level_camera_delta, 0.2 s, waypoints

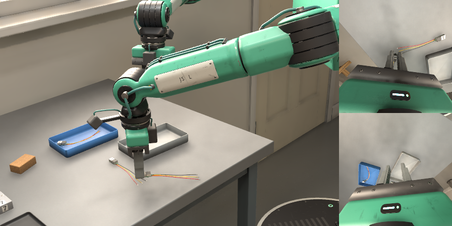R -67 507 1262, -4 99 -11, 96 1 -28, 30. L -98 589 966, -1 100 0, -12 0 99, 11. Camera 631, -2 42 91, 100 5 0

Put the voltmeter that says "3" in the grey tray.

R498493487514467498500 L500471502500500500497
